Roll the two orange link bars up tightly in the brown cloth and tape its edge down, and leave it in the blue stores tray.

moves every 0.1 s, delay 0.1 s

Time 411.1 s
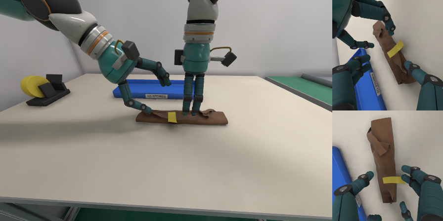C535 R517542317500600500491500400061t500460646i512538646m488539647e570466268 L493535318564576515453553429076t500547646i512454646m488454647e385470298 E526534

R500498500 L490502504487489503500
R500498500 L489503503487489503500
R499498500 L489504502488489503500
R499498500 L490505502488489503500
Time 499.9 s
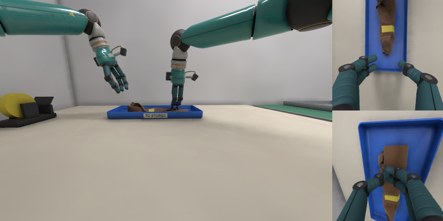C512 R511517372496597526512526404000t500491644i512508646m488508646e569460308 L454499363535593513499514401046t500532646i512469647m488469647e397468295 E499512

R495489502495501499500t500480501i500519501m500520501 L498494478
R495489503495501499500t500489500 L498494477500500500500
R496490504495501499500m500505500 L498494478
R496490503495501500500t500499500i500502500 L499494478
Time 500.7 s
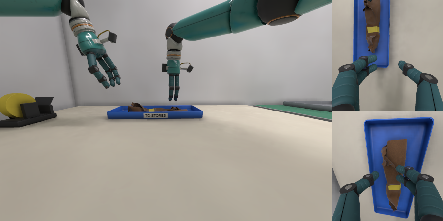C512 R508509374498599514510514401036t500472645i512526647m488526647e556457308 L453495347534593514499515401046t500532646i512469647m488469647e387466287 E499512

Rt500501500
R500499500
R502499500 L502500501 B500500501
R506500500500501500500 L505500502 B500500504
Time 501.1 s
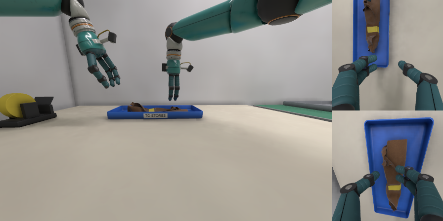C512 R508509374498599514510514401035t500473645i512525646m488526647e556457308 L453495347534593513499514401046t500532646i512469647m488469647e387466287 E499512

R509501500 L508500503500501500500 B500500507
R512500499500502500500e512497500 L511500503500503500500 B500500510
R516500499500503500500e516495499 L513500504500503500500 B500500513
R519500499500503500500 L515500505500503500500 B500500516
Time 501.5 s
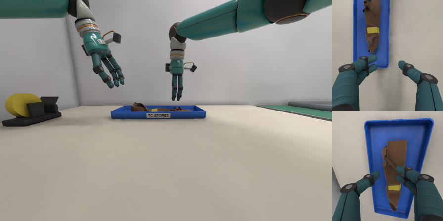C512 R511509374499599514508514401035t500473645i512525646m488526647e560456308 L456495348535593512497514401046t500532646i512469647m488469647e389467289 E499512

R521500498500504500500 L518500505500503500500 B500500518
R523501497500504500500 L520501505500504500500 B500500520
R525500497499504500500 L522500505500504500500 B500500521
R526500497499504500500 L523500505500505500500 B500500522
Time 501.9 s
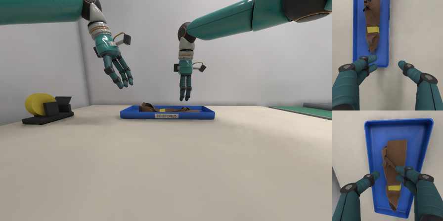C511 R518512375499599514504514401035t500473645i512525646m488526647e567458310 L461498352535593511493514401046t500532646i512469647m488469647e393469295 E499512

R527500496500505500500 L524499505500505500500 B500500523
R527501495500505500500 L523500505500504500500 B500500523
R526500495500504500500 L523500505500504500500 B500500523
R525500495500504500500 L523500504500504500500 B500500522
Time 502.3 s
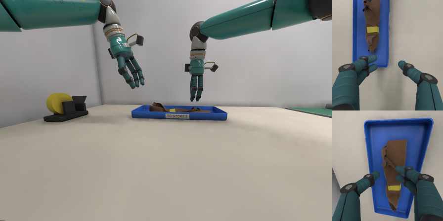C511 R530513370500599514497514401035t500473645i512525646m488526647e578460305 L472499351536593508487514402046t500532646i512469647m488469647e402470296 E499512

R524500495500504500500e520495493 L521500503500504500500 B500500521
R522500495500504500500 L520500503501504500500 B500500519
R519499496500504500500 L518500502501504500500 B500500517
R517500496499503500500 L515500501500503500500 B500500515
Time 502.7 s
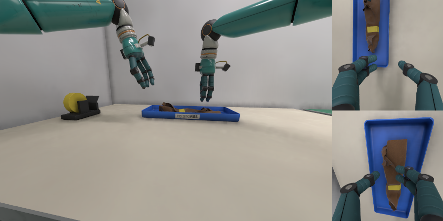C511 R543508370501599514490515402035t500473645i512525646m488526647e590453304 L485494355536593506480514403046t500532646i512469647m488469647e413465303 E499512

R514500496499502500500 L512500501500502500500 B500500512
R510500497500502500500 L510500501500502500500 B500500509
R507500498 L506500501 B500500506
L503500500 B500500504
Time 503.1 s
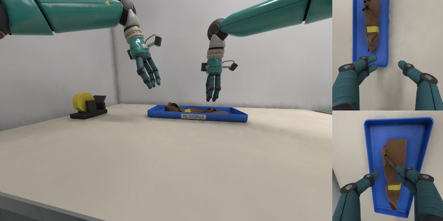C511 R548510370502599514488514402035t500473645i512525646m488526647e593455303 L489495355536593505477514404046t500532646i512469647m488469647e417466304 E499512

R501500500 L501500500
hold
hold
R503507505494499500500t500504500i500496500m500495499
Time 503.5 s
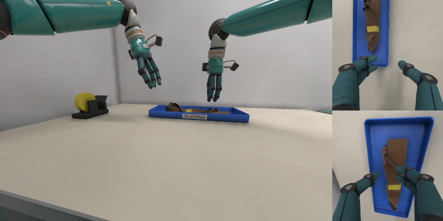C512 R553510364502599514488514402035t500473645i512525646m488526647e598455298 L493496350536593505477514404046t500532646i512469647m488469647e422466299 E499512

R505514510488497501500m500495499
R505518511485497501500t500499500i500501500m500499500
R505517511486497501500t500504499i500497499m500496499
R504515509488497501500t500502500i500499500m500499500
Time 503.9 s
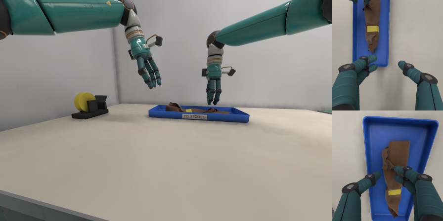C511 R551515373500600497491497400030t500476645i512523646m488522646e586458307 L490495355536593505477514404046t500532646i512469647m488469647e418466304 E499512

R503513506491498501500t500506499i500495499m500496499
R502511503t500510497i500491498m500492498
R502509501t500499501i500501501m500501501
R501507501i500502501
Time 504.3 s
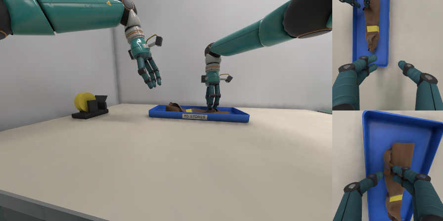C511 R552521374499599486493486401016t500483643i512517645m488517645e572463310 L490495355536593505477514404046t500532646i512469647m488469647e418466304 E499512

R500506501
R499505501
R500502500
hold
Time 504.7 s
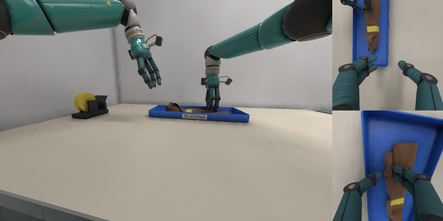C512 R555523369499599486493486401025t500478646i512520646m488521647e575465305 L493496350536593505477514404046t500532646i512469647m488469647e421466299 E499512

hold
hold
R501502500
R502503500
hold
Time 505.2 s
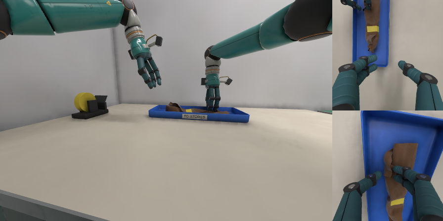C512 R556524369499599486493486401025t500478646i512520646m488521647e576465305 L493496350536593505477514404046t500532646i512469647m488469647e421466299 E499512

R500501500
hold
R500501500
Rt500504500i500497500m500496500
R500501499t500505500i500496500m500495500
R500501498t500505500i500496500m500495500
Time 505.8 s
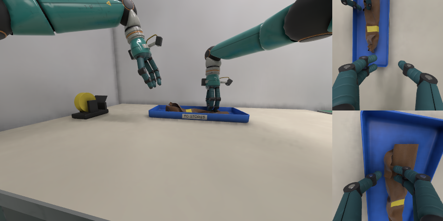C512 R556524369499599486493486401024t500479646i512520646m488520647e576465305 L493496350536593505477514404046t500532646i512469647m488469647e421466299 E499512

R500501498t500505500i500496500m500495500
R500502498t500505500i500496500m500495500
Rt500505500i500496500m500495500
R501502498t500505500i500496500m500496500
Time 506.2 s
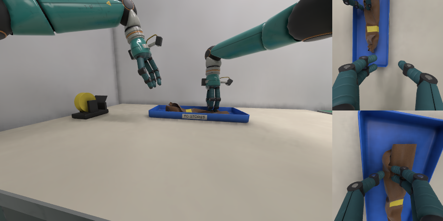C512 R556524368499599486493486401011t500486646i512514646m488514646e578465305 L493496350536593505477514404046t500532646i512469647m488469647e421466299 E499512

R500502498t500505500i500496500m500496500
R500502498t500505500i500496500m500496500
Rt500505500i500496501m500496501
R501502499t500505500i500496501
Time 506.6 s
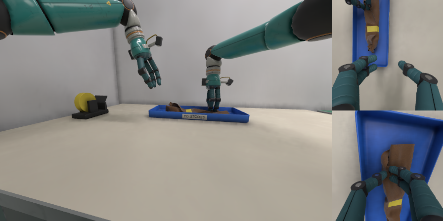C512 R556524367499599486493486401001t500492646i512510646m488510646e580465305 L493496350536593505477514404046t500532646i512469647m488469647e421466299 E499512

R501502499t500505500i500496501m500496501
Rt500505500i500494500m500495500
Ri500494500m500497500
Rt500505498i500496498m500496499
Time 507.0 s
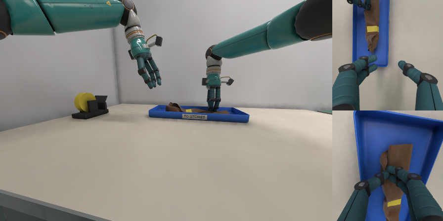C512 R556523367499599486493486401000t500495646i512506647m488508647e581465304 L493496350536593505477514404046t500532646i512469647m488469647e421466299 E499512

Rt500512494i500491496m500491496
Rt500518490i500487493m500486494
Rt500519489i500487493m500484493
hold
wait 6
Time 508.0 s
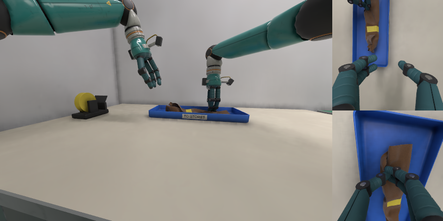C512 R556523367499599486493486401000t500499645i512501646m488506647e581465304 L493496350536593505477514404046t500532646i512469647m488469647e421466299 E499512

hold
Rt500516491
hold
R501501500501500499500
R501499498502500499500
R501498497503500499500
R500496497503500499500
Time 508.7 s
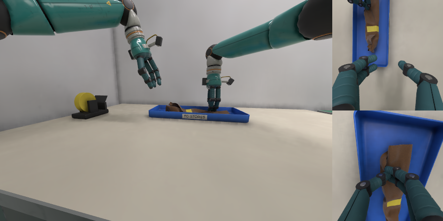C512 R556523367500599488493488401000t500499645i512501646m488506647e583465304 L493496350536593505477514404046t500532646i512469647m488469647e421466299 E499512

R500495497504500499500
R501495496506500500500
R502496494508500500500e526492490
R503497493509501499500e526492489
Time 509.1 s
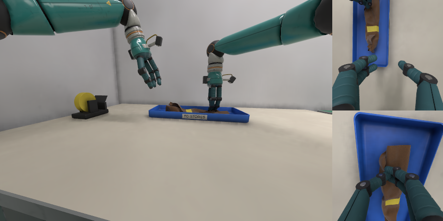C512 R556521365501600496493496400000t500499645i512501646m488506647e592462301 L493496350536593505477514404046t500532646i512469647m488469647e421466299 E499512

R503497493510501499500e525492488
R503497494509501500500
R502498496506501500500
hold
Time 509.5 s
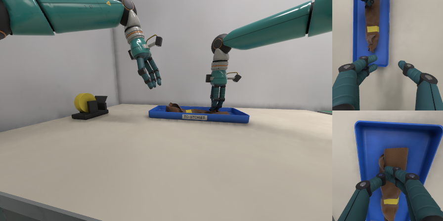C511 R554520368502600510492510401000t500499645i512501646m488506647e597460302 L490496355536593505477514404046t500532646i512469647m488469647e418466304 E499512

hold
hold
hold
R500499496503500500500
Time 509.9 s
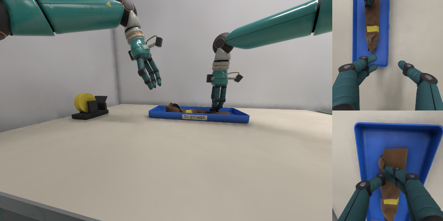C511 R554520368502599510492511401000t500499645i512501646m488506647e597460302 L490496355536593505477514404046t500532646i512469647m488469647e418466304 E499512

R501499493507500500500
R502499491509500500500
R501499491509501499500
R501499491509501499500
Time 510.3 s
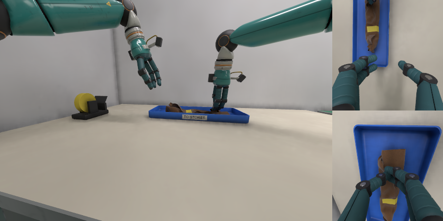C511 R554520365502598519492519402000t500499645i512501646m488506647e603459299 L490496355536593505477514404046t500532646i512469647m488469647e418466304 E499512

R501499492509501500500
R500499495
hold
R500500500500499500500
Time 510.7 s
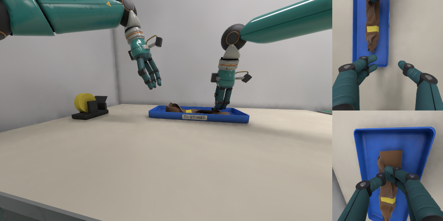C511 R554519362503595530490530405000t500499645i512501646m488506647e608458295 L490496355536593505477514404046t500532646i512469647m488469647e418466304 E499512

hold
R500500500500500500500
R500500500
hold
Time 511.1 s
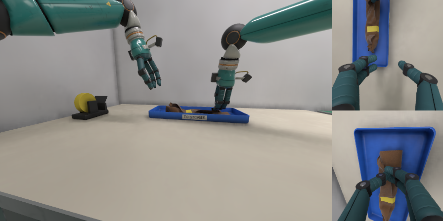C511 R554519363503595530491530405000t500499645i512501646m488506647e608458295 L489496355536593505477514404046t500532646i512469647m488469647e418466304 E499512

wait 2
R502502498504501499500
R504503495507502499500
R504503494508502499500
R504503494508502499500
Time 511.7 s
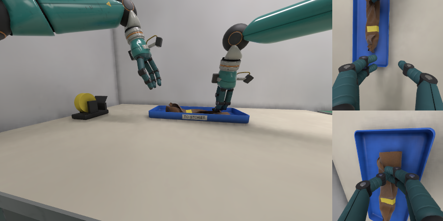C511 R555520362504594535490535407000t500499645i512501646m488506647e610458293 L490496355536593505477514404046t500532646i512469647m488469647e418466304 E499512

R504503495508502499500
R504503495507502499500
R503502497504501499500
hold
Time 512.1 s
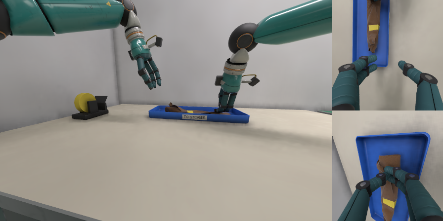C511 R557521360506589545488546412000t500499645i512501646m488506647e614459290 L490496355536593505477514404046t500532646i512469647m488469647e418466304 E499512

hold
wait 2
R500501500
R499503500
R499504499
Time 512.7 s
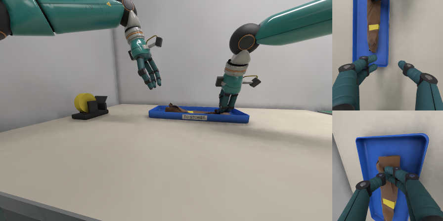C511 R557521359507588546488547412000t500499645i512501646m488506647e614459290 L489496355536593505477514404046t500532646i512469647m488469647e418466304 E499512

R499503499
R499503500
R499504500
hold
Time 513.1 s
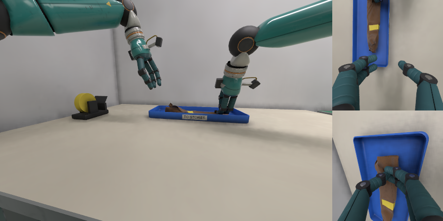C511 R557523359507588546488547412000t500499645i512501646m488506647e614460290 L489496355536593505477514404046t500532646i512469647m488469647e418466304 E499512

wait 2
Rt500513492i500491495m500489494
R500500500t500500497i500502498m500498497
R500499500t500486500i500513500m500509499
Rt500481501i500517501m500513500
R500499501501499500500m500514502
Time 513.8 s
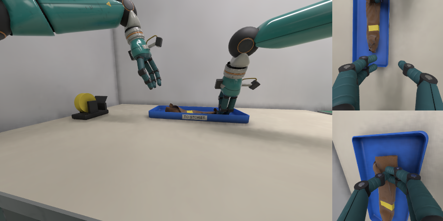C511 R557523359507588546488547412000t500497643i512504644m488506645e614460290 L490496355536593505477514404046t500532646i512469647m488469647e418466304 E499512

R500499501m500508501
R500499500
R500498500
R500495499
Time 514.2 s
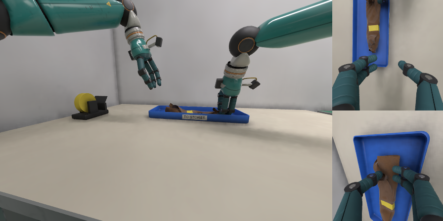C511 R557523359506588547489547413021t500480645i512519646m488518646e614460290 L490496355536593505477514404046t500532646i512469647m488469647e418466304 E499512

R500493498
R500490497
R500488497499500500500
R497486500495501501500
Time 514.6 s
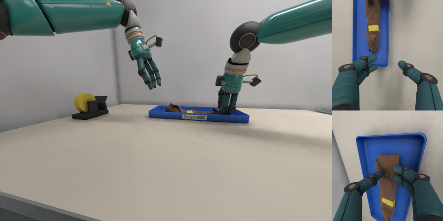C511 R557520359506588547489547413022t500480645i512519647m488519646e614459290 L490496355536593505477514404046t500532646i512469647m488469647e418466304 E499512

R492484504490502502500e487490509 Le500501500
R488482507487502502500
R487481508486502502500
R486481509485503503500
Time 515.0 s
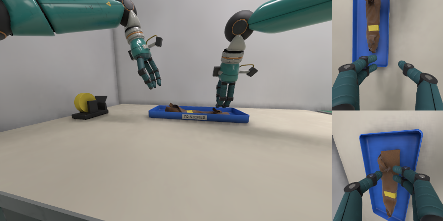C511 R554513360505593536486536408022t500480645i512519647m488519646e610455293 L489496355536593505477514404046t500532646i512469647m488469647e418466304 E499512

R487482508486503503500
R492489505491501501500
R497496502497500500500
hold
